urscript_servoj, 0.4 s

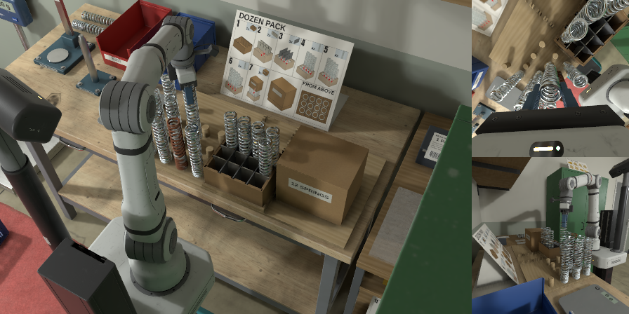R joints -19 4 105 -1 71 64, 465 120 276, 0 0 -100, -71 -71 0, 40. Torso joints 514. Base. Camera -397 -576 1300, 54 34 -77, 49 -87 -5
servoj([-0.3354, 0.0704, 1.8364, -0.0162, 1.2373, 1.1244])
rq_move(163)
set_torso([0.514])
set_base([0.000, 0.000, 0.0000])

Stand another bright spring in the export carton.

servoj([-0.1996, -0.1010, 1.9358, -0.0810, 1.2675, 1.0035])
rq_move(182)
